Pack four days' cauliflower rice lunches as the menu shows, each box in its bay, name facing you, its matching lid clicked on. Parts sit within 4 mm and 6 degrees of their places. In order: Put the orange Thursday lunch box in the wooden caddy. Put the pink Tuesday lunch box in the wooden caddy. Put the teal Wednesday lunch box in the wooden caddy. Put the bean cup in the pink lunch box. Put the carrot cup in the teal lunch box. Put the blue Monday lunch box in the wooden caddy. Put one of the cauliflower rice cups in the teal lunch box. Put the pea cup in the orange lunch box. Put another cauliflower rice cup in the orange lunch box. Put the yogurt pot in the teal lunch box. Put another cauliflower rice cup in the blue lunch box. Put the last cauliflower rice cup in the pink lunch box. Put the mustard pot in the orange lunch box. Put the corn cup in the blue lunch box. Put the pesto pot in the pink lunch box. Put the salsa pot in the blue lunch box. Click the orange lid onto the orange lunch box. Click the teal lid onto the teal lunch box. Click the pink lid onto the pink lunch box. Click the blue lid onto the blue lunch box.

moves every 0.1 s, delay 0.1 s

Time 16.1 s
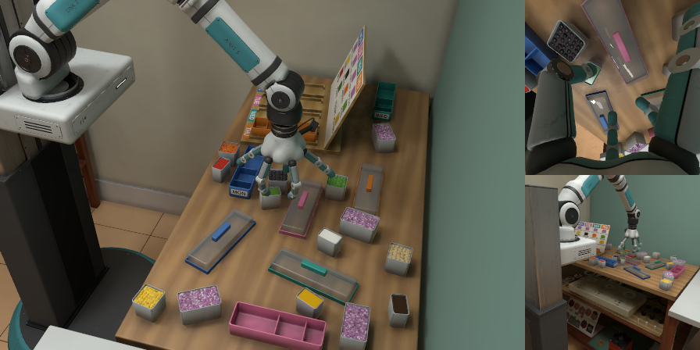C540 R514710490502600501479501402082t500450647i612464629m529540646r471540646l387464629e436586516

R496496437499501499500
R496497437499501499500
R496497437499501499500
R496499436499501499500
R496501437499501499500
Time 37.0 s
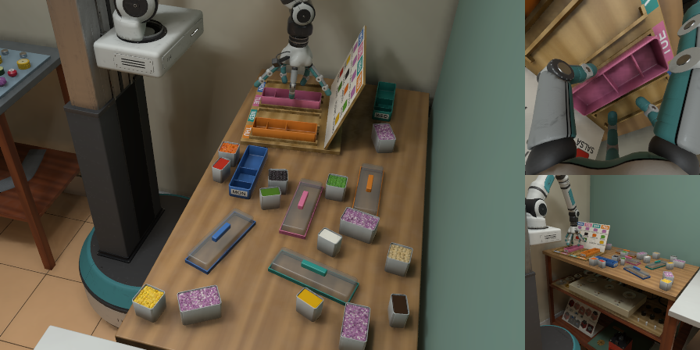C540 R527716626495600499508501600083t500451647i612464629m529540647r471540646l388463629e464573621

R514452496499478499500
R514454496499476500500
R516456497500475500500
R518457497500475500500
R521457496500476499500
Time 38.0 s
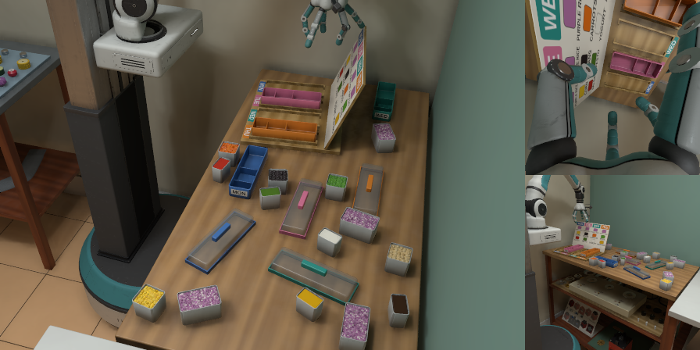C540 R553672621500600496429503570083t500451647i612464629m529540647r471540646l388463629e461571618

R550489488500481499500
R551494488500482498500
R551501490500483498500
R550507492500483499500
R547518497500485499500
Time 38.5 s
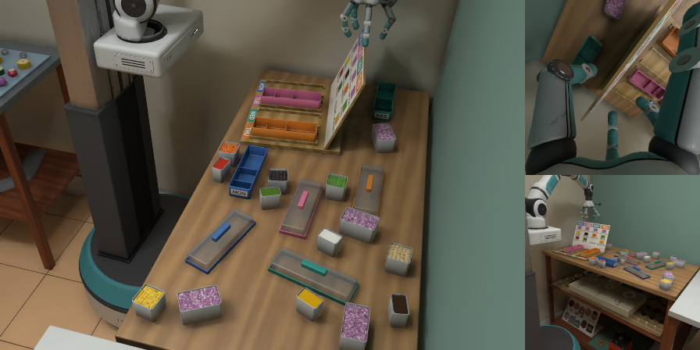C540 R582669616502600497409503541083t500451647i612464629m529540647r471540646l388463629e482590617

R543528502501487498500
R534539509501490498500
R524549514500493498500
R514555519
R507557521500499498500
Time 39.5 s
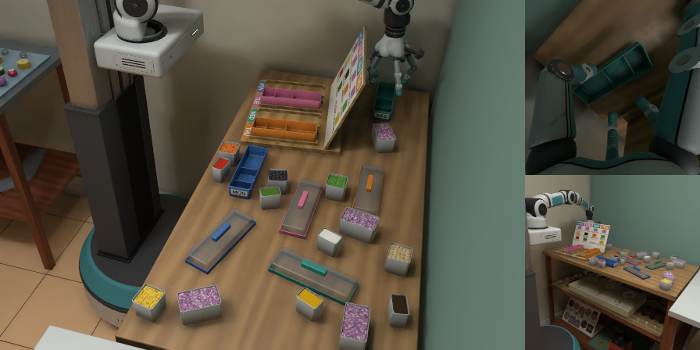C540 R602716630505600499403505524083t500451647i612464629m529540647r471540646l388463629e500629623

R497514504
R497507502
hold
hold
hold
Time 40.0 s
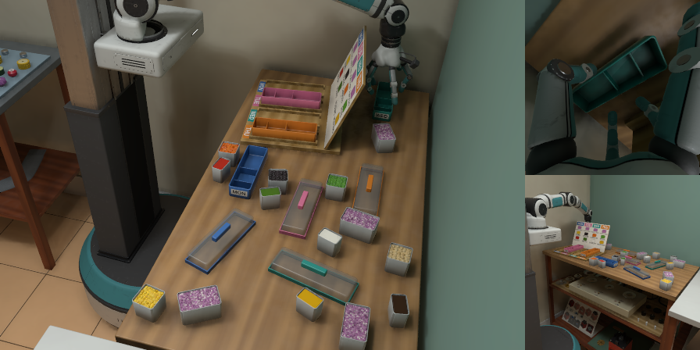C540 R602722632505600499403505525083t500451647i612464629m529540647r471540646l388463629e501631624

hold
R499505499
R499511499
R499516499
R499517499
R498515499
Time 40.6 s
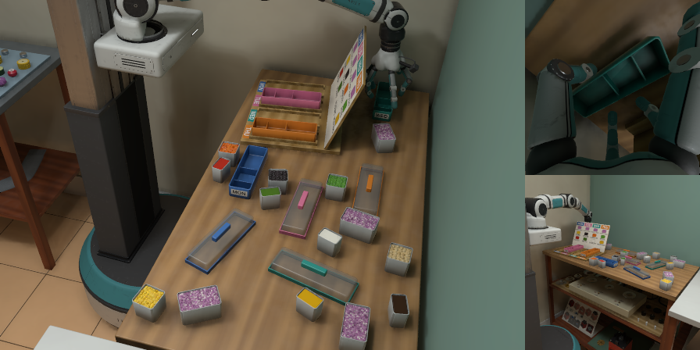C540 R602728632505600499403505525083t500451647i612464629m529540647r471540646l388463629e501636624

R498510499
R498504499
hold
hold
hold
hold
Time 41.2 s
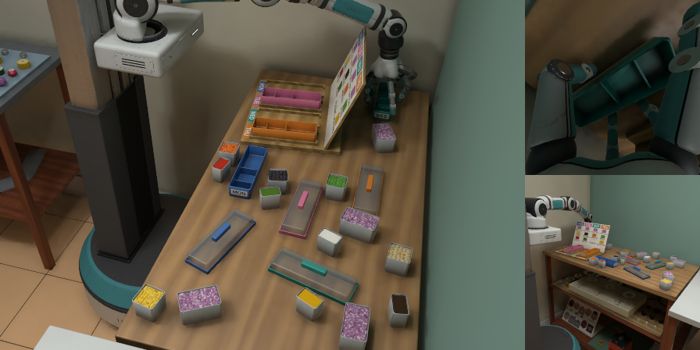C540 R602732632505600499403505525083t500451647i612464629m529540647r471540646l388463629e501638624

Rt500504500m498497500r502498501
Rt500507500m496494500r504495501
Rt500510500m494491500r505492500
Rt500511500m493491500r506491500
Rt500503499m498497499r502497499
Rt500507498i497501503m496495498r504495499l503501503
Rt500512495i494502505m494491496r506492496l505502505
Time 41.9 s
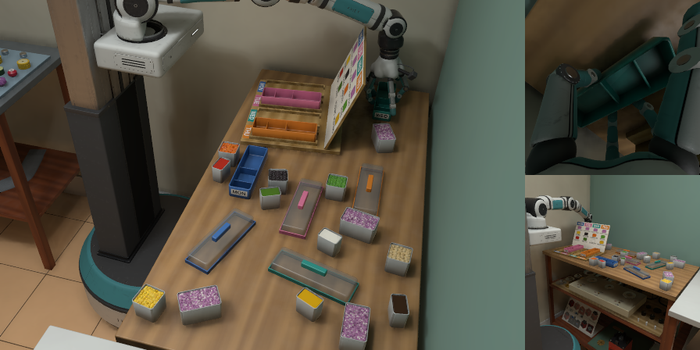C540 R602732632505600499403505525065t500459647i612464629m524533647r476533647l388463629e501638624

Rt500515495m493489496r507490496l506502505
Rt500515495i494502505m493488496r507489496l506502505
Ri494502505l506502505
Ri494502505l506502505
Ri494502504r506489497l506502504
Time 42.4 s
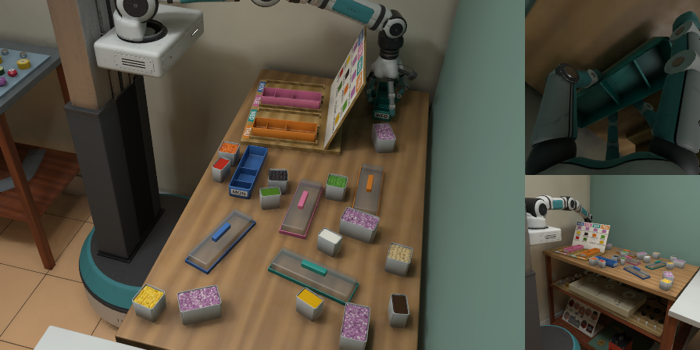C540 R602732632505600499403505525062t500461646i604466637m523532646r478532646l395466636e501638624

Ri494502504r505489497l506502504
Ri493502504l506502504
hold
R498498500
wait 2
R498498499m495488496l506502504
hold
R498497499
R498491499
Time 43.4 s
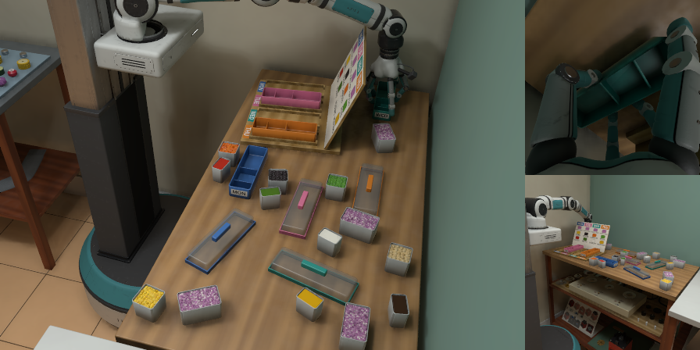C540 R602732632505600499403505525062t500461646i602467638m523532646r478532646l397467638e501638624

R498482497
R499467491
R500454486501499500500
R499443482m495487496r504488496
R497438479
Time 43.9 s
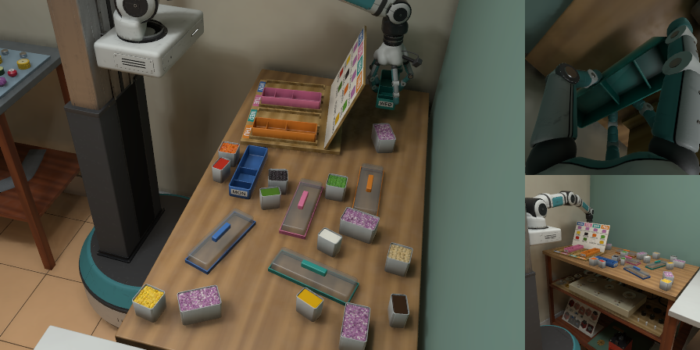C540 R602713627505600499403505524062t500461646i602467638m523532646r478532646l397467638e500625621

R495435478500500501500
R491436478
R487437478500502501500
R481439479501504501500
R471445483501506501500
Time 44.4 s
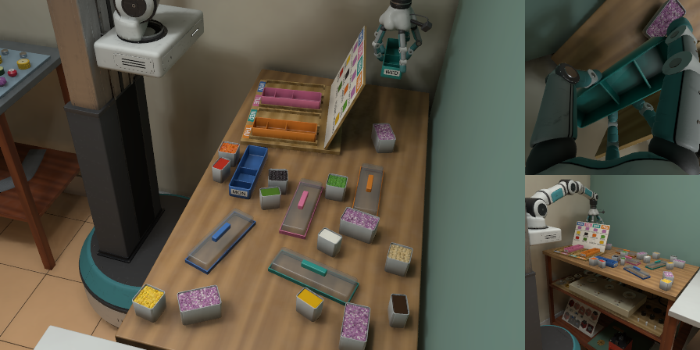C540 R597680615504600500404504526062t500461646i602467638m523532646r477532646l397467638e493606616

R462452486500508501500
R454464490500510501500m496487496
R449476494501512501500
R445487496501515501500
R443496498501517501500
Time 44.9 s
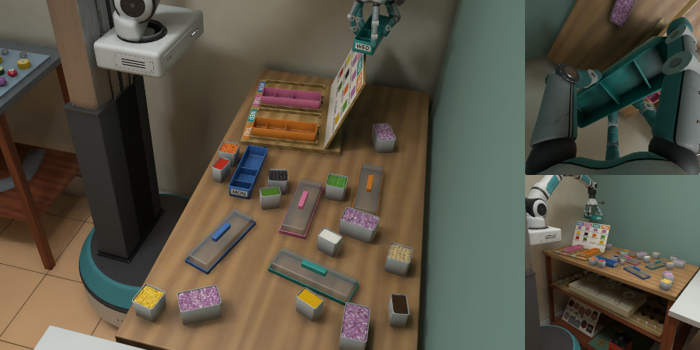C540 R573663611503600500411503546062t500461646i602467638m523532646r478532646l397467638e471578614

R443507499501519501500
R446515498501521501500
R453523496501523501500
R459530495501524502500
R465536494501524502500
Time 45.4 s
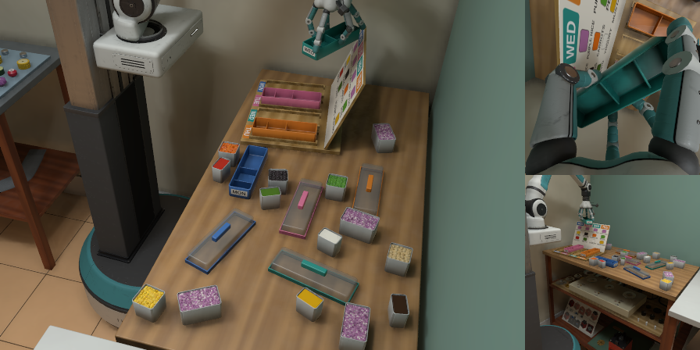C540 R546673609502600501437501578062t500461646i602467638m523532646r478532646l398467638e452566614

R470540493501525501500m497487496r503487496
R473542492501525500500
R475543492501525500500
R476543493501525500500
R476544494501524500500
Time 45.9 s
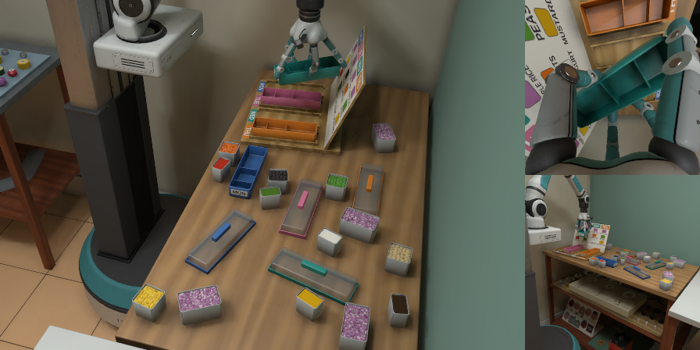C540 R532696606503600502479499598062t500461646i602467638m523532646r477532646l398467638e454567612

R477543495500522500500
R480541495500520500500
R484536496500515500500
R488530497500511499500
R493522498500506499500
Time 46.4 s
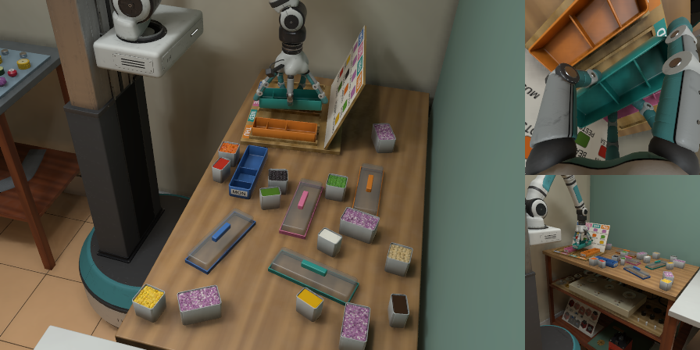C540 R523718604503600501513498599062t500461646i602467638m523532646r477532646l398467638e462572610

R496515499500503500500
R498507499
hold
hold
R499499500
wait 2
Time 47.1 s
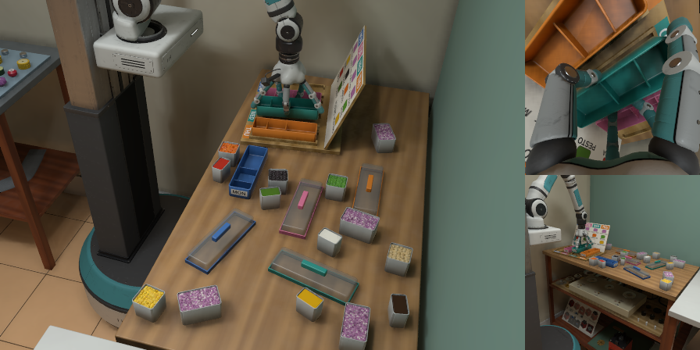C540 R522722604503600501515498599062t500461646i602467638m523532646r477532646l398467638e465574610

hold
hold
hold
R499499499
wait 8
R499501500t500515495m498487497r502487497
R500503500
R501504501
R500504500
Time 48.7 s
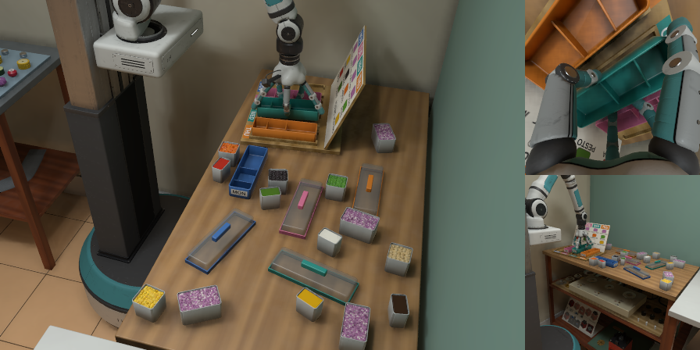C540 R523724604503600501515498599062t500461646i602467638m523532647r477532647l398467638e466575610

R498504499
R497502498
R495501497
R496502498499500500500
R498503500498500500500
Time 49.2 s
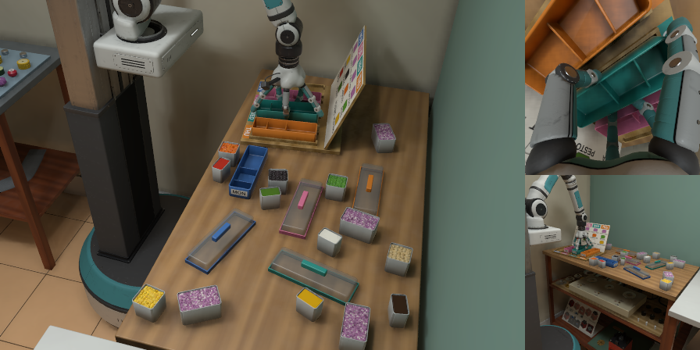C540 R522726603503600501515499599062t500461646i602467638m523532647r477532647l397467638e467576609

R499504501497500501500
R500504501496500502500
R501504501497500502500
R501504501498500502500
hold
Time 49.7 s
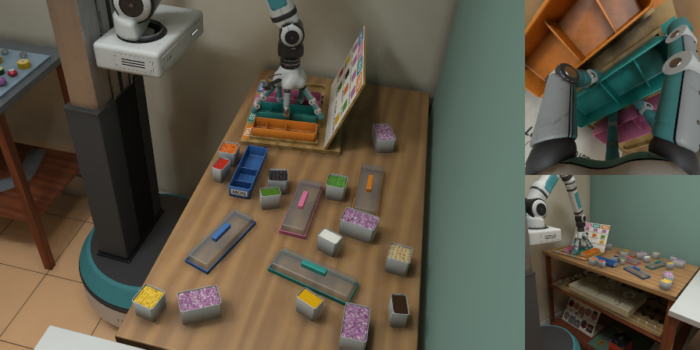C540 R522728604500600495515505599062t500461646i602467638m523531647r477531647l398467638e470578611

hold
R499499499500500500500
hold
hold
hold
Rt500513496i495502503m496490497r504490497l505501503
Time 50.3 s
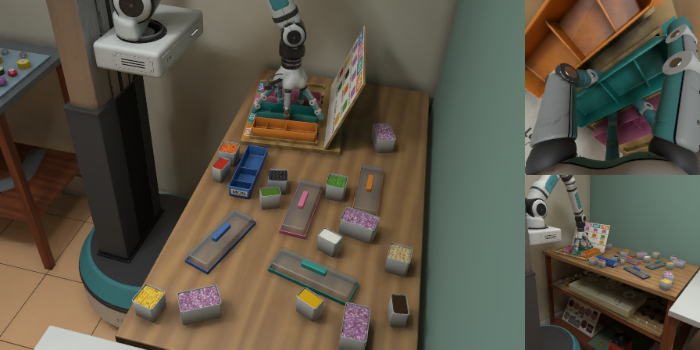C540 R522728604499600495515505599063t500460647i602467638m523532647r477532647l397467638e471578611

Rt500506499i497501502m499495499r501495499l503501502
Rt500499500i500499500m501500500r499500500l499500500
Ri500500501m501500500r499500500l500500501
Ri499500500m501501500r499501500
Rt500500499
Rt500499500i501500499m502502500r498502500l502501501
R499500500t500495500i501500499m504505500r495505500l499500499
Rt500492500i504499496m505506500r495506500l496498497
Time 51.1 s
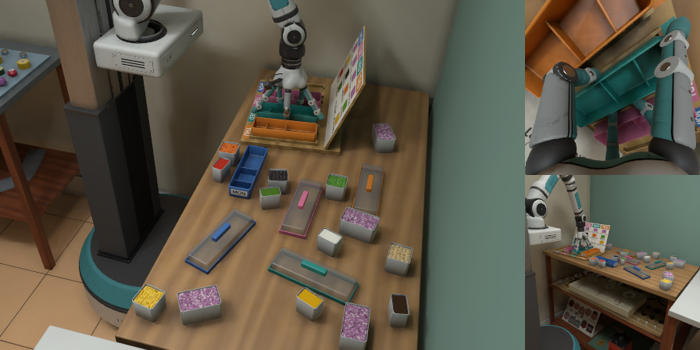C540 R523728604499600495515505599070t500457646i603467638m526535647r475535647l397467638e471578611

Rt500494500i508497493m503505500l494498495
Ri510497491l491496491
hold
Ri505498496l494498494
Ri504499496m501502500r499503500l494499495
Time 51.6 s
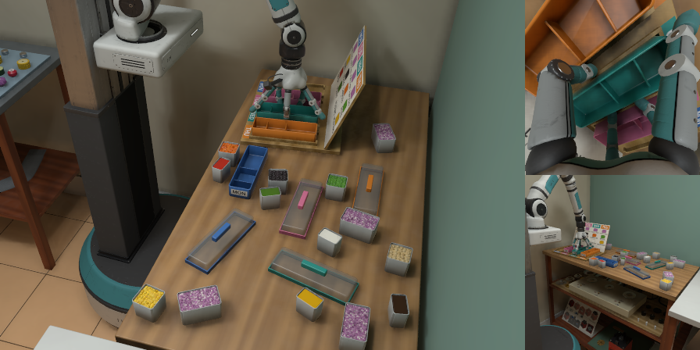C540 R522728604499600495515505599079t500451646i608465634m528538647r472538647l393465634e471578611

Ri504499496m501503500l495499495
R499494500i504499497
R499487500
R499478498501502500500
R498471493502503500500m500499500r500499500
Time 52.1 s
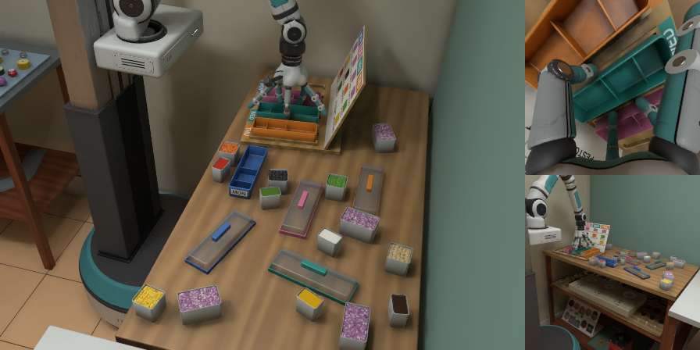C540 R523723604499600495516505599082t500451646i612464630m529540647r471540647l388464629e467575611

R498474491502503499500r500499500
R498483493501503499500
R498492496501502500500
R499496498
hold
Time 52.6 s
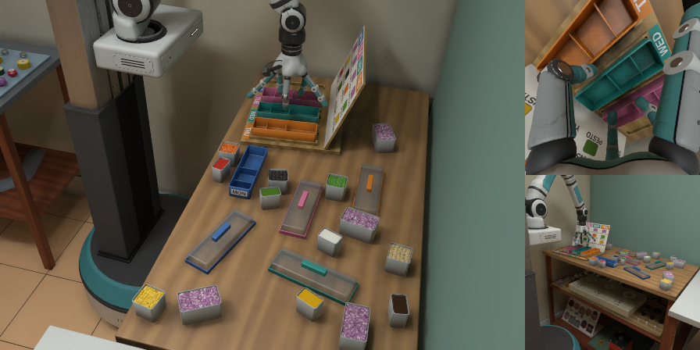C540 R522715601500600498520502598081t500451646i612464630m529539647r471539647l388464629e461571610

hold
Rt500502500i505498495m498497500r502497500l501500500
Rm495494500r505494500l508502506
Rl520506514
Ri501500498r503496500l521507514
Rl522507512
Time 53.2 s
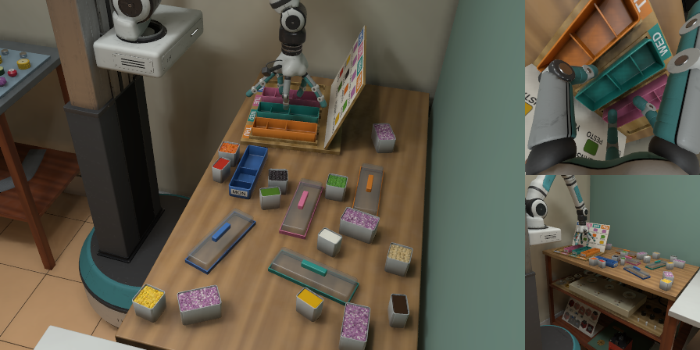C540 R522715601500600498520502598072t500453646i616462626m525534647r475534647l399467637e461571610

Rl523508510
Ri503499496l524508508
Rl524508506
Rl524508504
Rl524508501
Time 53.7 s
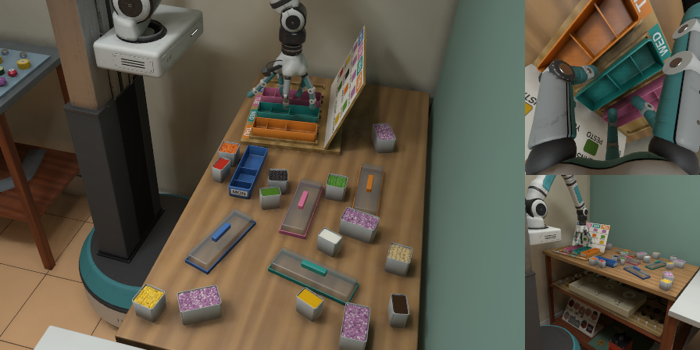C540 R522715601500600498520502598070t500453646i613464629m524533647r476533647l433478651e461571610

Ri505498495l524508499
Rl524508497
R499499498500501500500i504499496l523508495
R498499494500503500500i501500499l523507493
R497498488500506500500l522507491
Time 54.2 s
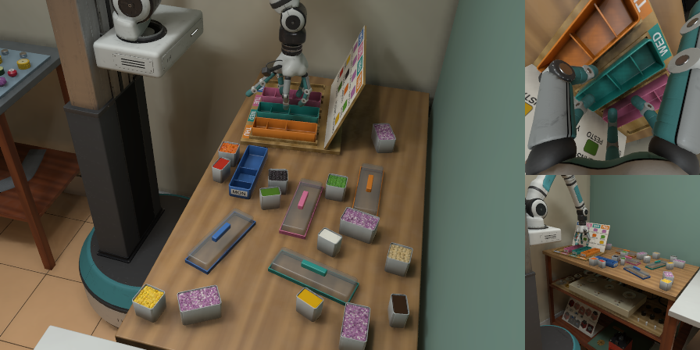C540 R522715601500600498521502598070t500453646i617462625m524533647r476533647l469490649e461571610

R496496477500511500500i499500501l521507490
R496494466500516500500i498500501l520506488
R495494457500521500500l518506486
R494494452500524499500i498501501l517505485
R493494451500525499500i498501502l516505484
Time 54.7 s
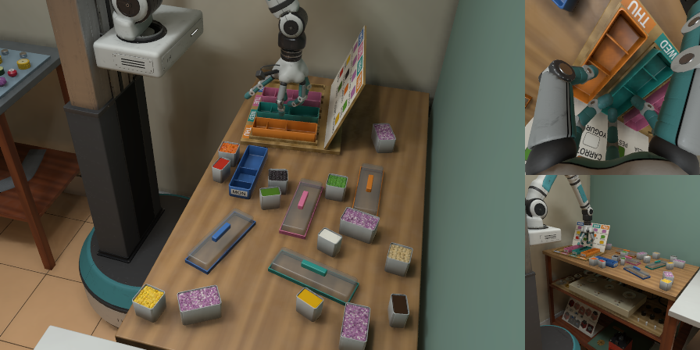C540 R521713584499600498548502588070t500453646i614463627m524533647r476533647l499500632e459571602

R494493451500525500500l514505483
R494493451500525500500l512504482
R494492450500524500500l511504481
R494492451500524500500i499500500l507502484
R494494451500525500500l504501487
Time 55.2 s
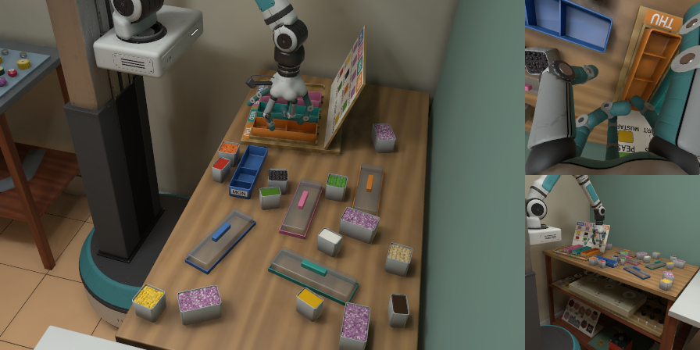C540 R518710557499600500582501557070t500453646i612464629m524533647r476533647l518506606e457573591

R494498451499525499500l501500490
R494502452499524499500l500500493
R494508456500522500500
R495513462500519500500
R496516471499514500500
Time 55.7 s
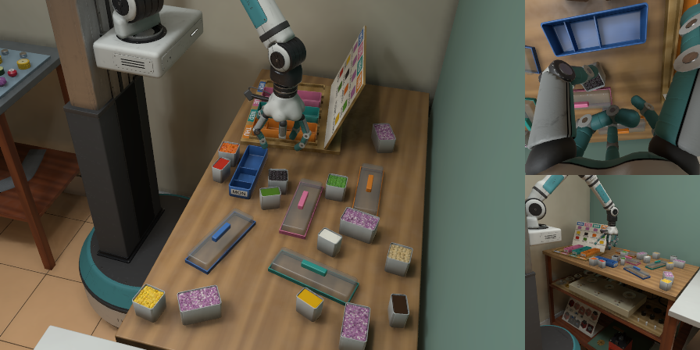C540 R515711532499600501599501515070t500453646i610464630m524533647r476533647l520506594e458580578

R497517480499510499500
R498515490499506499500
R499511497
R499505500
R499500500500500500500
